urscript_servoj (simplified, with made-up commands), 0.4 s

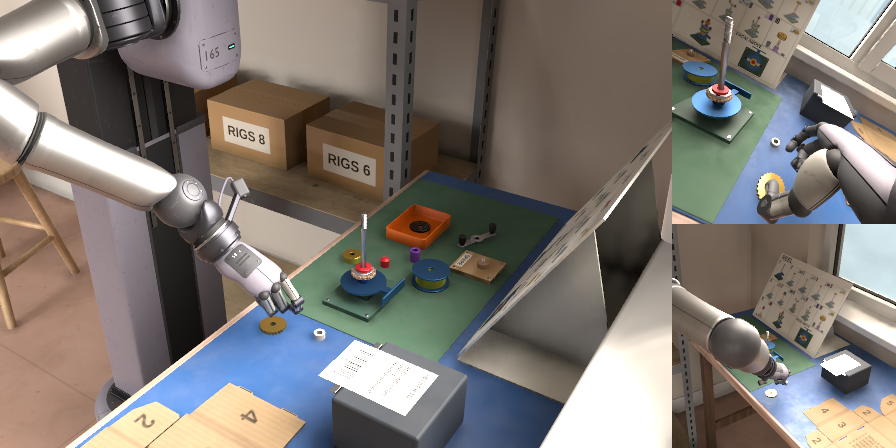R joints 104 82 31 128 5 30 -66, 389 -201 37, 6 37 -93, 99 -16 0, 27, tips 13 12 90, 13 66 91, 6 37 62, -8 33 55. Torso joints 739. Base. Camera 931 -831 652, -50 70 -51, 82 57 -1
servoj([1.8092, 1.4246, 0.5395, 2.2278, 0.0811, 0.5274, -1.1436])
rq_move(171)
set_thumb([0.013, 0.012, 0.090])
set_index([0.013, 0.066, 0.091])
set_middle([0.006, 0.037, 0.062])
set_ring([-0.008, 0.033, 0.055])
set_torso([0.739])
set_base([0.000, 0.000, 0.0000])

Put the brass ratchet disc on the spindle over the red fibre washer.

servoj([1.8206, 1.5009, 0.5050, 2.2018, 0.0638, 0.4647, -1.1993])
rq_move(170)
set_index([0.013, 0.067, 0.091])
set_base([0.000, 0.000, -0.0001])
